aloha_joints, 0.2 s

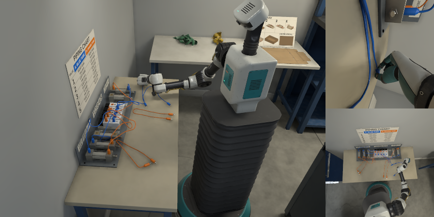R joints 1 34 79 -26 -53 13, 415 -615 872, -17 -78 -60, 98 -21 0, 1, tips 15 35 125, 16 59 127, 6 43 74, -10 40 66, -21 39 60. Torso joints 399. Base. Camera 607 956 1864, -17 -77 -61, -98 20 2
[0.019, 0.600, 1.387, -0.447, -0.933, 0.227, 0.01, 0.015, 0.035, 0.125, 0.016, 0.059, 0.127, 0.006, 0.043, 0.074, -0.010, 0.040, 0.066, -0.021, 0.039, 0.060, 0.399, 0.000, 0.000, 0.000]

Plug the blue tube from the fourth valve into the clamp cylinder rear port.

[0.019, 0.600, 1.386, -0.447, -0.933, 0.227, 0.00, 0.016, 0.047, 0.120, 0.018, 0.046, 0.122, 0.006, 0.043, 0.071, -0.010, 0.040, 0.063, -0.020, 0.039, 0.057, 0.399, 0.000, 0.000, 0.000]
